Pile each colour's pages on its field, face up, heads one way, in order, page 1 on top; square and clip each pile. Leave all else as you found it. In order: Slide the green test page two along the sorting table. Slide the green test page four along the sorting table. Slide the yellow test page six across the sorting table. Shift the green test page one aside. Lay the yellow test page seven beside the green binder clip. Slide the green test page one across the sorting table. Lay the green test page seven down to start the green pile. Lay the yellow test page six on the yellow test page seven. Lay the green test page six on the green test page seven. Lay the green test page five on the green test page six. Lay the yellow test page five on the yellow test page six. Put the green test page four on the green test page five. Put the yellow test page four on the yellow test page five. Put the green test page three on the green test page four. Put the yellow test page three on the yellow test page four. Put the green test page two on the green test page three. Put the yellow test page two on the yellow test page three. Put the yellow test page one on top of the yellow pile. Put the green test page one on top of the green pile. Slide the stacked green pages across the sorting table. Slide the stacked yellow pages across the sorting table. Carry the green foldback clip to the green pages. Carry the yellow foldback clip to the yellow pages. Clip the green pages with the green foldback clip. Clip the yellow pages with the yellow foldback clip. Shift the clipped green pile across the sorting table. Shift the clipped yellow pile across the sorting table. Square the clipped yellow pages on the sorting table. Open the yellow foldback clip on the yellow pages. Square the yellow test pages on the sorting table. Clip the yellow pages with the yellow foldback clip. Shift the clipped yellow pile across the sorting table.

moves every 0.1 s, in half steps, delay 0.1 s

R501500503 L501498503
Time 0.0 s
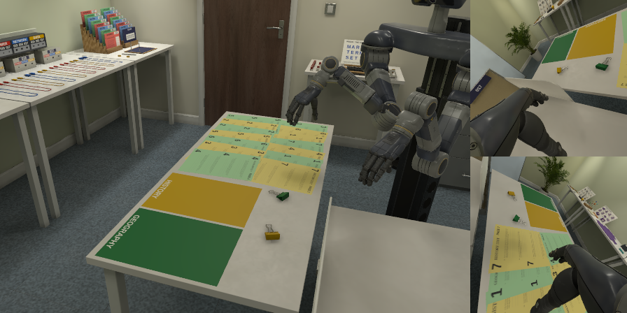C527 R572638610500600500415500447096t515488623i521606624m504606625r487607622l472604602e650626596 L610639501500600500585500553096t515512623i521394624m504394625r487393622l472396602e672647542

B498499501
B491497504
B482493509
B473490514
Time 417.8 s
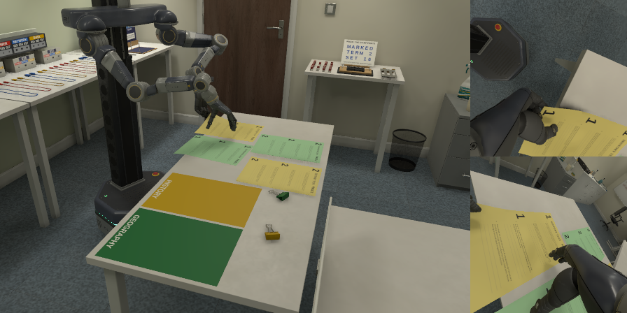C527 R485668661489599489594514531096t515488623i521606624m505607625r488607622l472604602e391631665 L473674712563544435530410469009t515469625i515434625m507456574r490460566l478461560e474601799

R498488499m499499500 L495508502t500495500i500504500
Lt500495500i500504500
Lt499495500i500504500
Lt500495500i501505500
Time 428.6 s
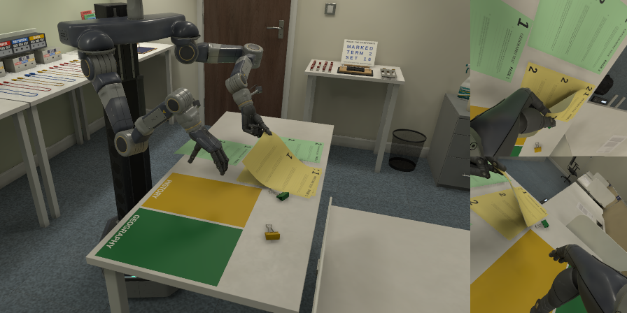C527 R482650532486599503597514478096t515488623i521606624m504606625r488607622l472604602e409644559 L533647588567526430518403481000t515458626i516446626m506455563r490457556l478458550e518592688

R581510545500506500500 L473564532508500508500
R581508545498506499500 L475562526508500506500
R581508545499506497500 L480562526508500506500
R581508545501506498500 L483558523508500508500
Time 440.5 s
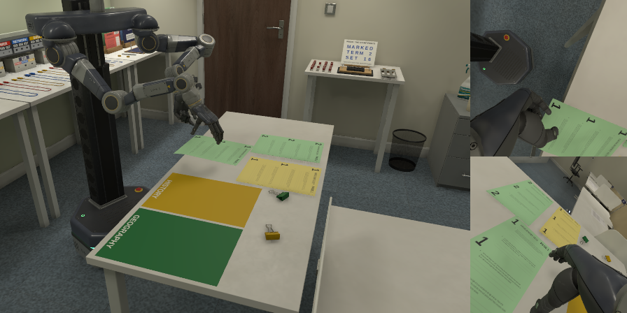C527 R472658605487599502597513478096t515488623i521606624m504606625r488607622l472604602e380627616 L451664663557548433531412464019t515477624i515430626m506456574r490460566l478460559e459595751

R485516500498466499500 L483566495
R485518500496466498500 L502564496498502499500
R485518500496466498500 L503540497
R485516500497466501500 L500512500
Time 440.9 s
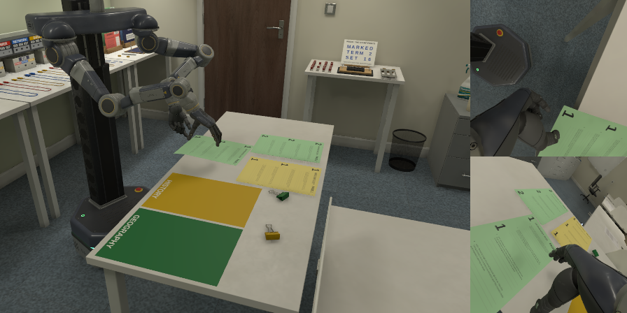C527 R470662604487599495599513504096t515488623i521606624m504606625r488607622l472604602e377630614 L447678662555544429527410466025t515481624i515426626m506456574r490460566l478460559e457607749

R485516500497466501500
R485514500496468498500
R489510500498480499500
hold
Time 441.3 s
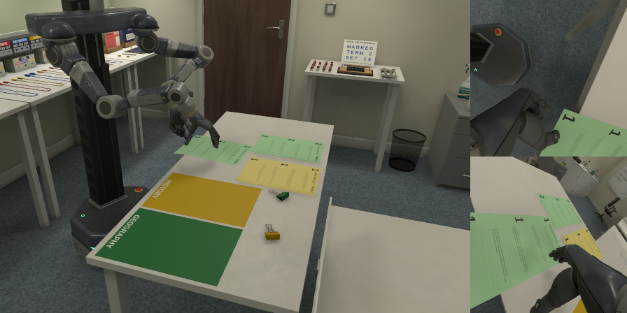C527 R467666604489599489595514529096t515488623i521606624m504606625r488607622l472604602e376631613 L447680662555544429527410466025t515481624i515426626m506456574r490460566l478460559e457607749

hold
hold
hold
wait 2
R498530499 L517498492500498500500e502498496
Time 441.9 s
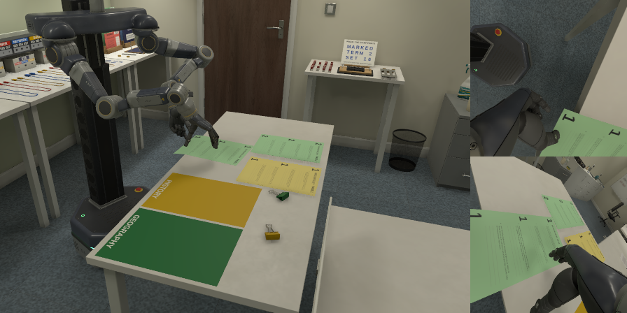C527 R467666604489599489594514531096t515488623i521606624m504606625r488607622l472604602e376631613 L447680662555544429527410466025t515481624i515426626m506456574r490460566l478460559e457607749

R496560498 L536498483e506492492
R496558498 L543498482501498498500
R498536499 L539494482
R497514501 L525478489
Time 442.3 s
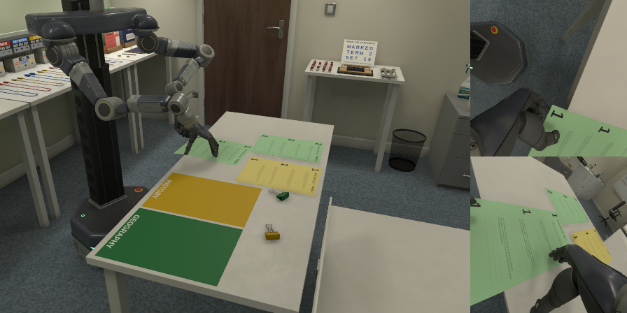C527 R467676603489599489594514531096t515488623i521606624m504606625r488607622l472604602e374633614 L455680658556544430527410466025t515481624i515426626m506456574r490460566l478460559e458606748

L513460495
Rm501501500 L514458493
L519466491
L512480492
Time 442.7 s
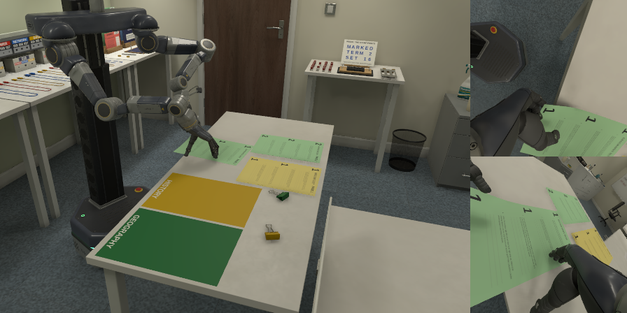C527 R467677604489599489594513531096t515488623i521606624m504606625r488607622l472604602e374634614 L459672657556544430527410466025t515481624i515426626m506456574r490460566l478460559e460599747

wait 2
L497498501
Lt500494500i500506500
L497502501
L497508503t500494500i500507500
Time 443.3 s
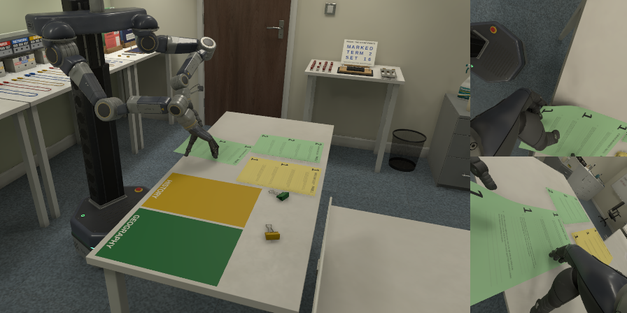C527 R467677604489599489594513531096t515488623i521606624m504606625r488607622l472604602e374634614 L461671656556544430527410466024t515480624i515427626m506456574r490460566l478460559e461596746

L496508505t500495500i500507500
R497498501 L496508505t500496500i500507500
R497478501m501500501 L494508504t500496500i500507500
R498456499 L494508504t500496500i501507500
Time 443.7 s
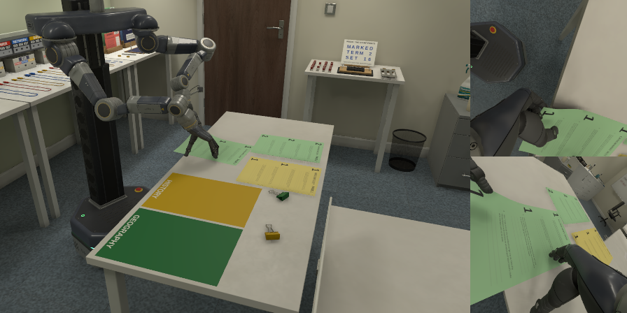C527 R467677604489599489594513531096t515488623i521606624m504607625r488607622l472604602e374634614 L460673657556544430527410466012t515473624i515436626m506456574r490460566l478460559e460598747

R498444499m500499500 L494508504t500495500i501507500
R496448498m499500500 L494508504t500495500i501507500
R496466498 L496506505t500495500i501507499
L497506503t500495500i501507499
